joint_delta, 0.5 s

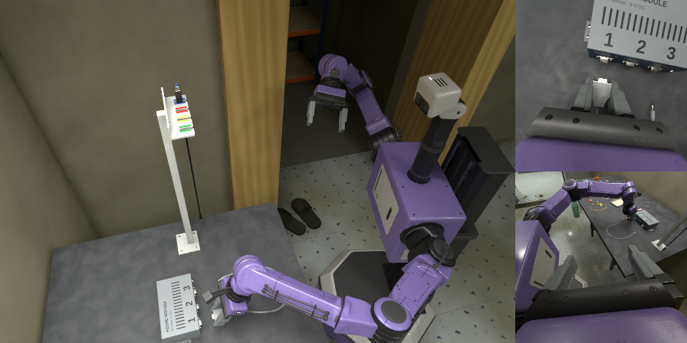R joints 144 76 87 120 131 77 -55, 336 -132 312, 18 87 -46, 98 -9 20, 94. L joints 111 50 74 77 60 87 16, 672 358 37, 44 11 -89, 24 -97 0, 30. Torso joints 513. Camera 572 790 1057, -1 -69 -72, -100 2 0

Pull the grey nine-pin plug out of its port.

L597527511683356492677490
